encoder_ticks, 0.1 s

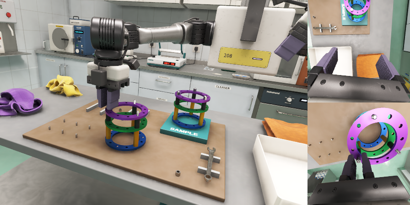R joints 80 43 -76 70 -99 94 -150, 637 -352 132, 0 0 -100, 7 100 0, 17. L joints 76 31 -52 115 -80 97 -18, 435 64 295, -7 -45 -89, -98 19 -1, 94. Torso joints 338. Camera 1055 -87 317, -89 -29 -34, -34 94 8
2953,2536,1179,2846,920,3113,339,17,2910,2398,1458,3352,1133,3155,1844,94,338

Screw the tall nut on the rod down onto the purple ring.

2953,2536,1180,2846,920,3113,339,14,2910,2398,1458,3352,1133,3155,1844,94,338
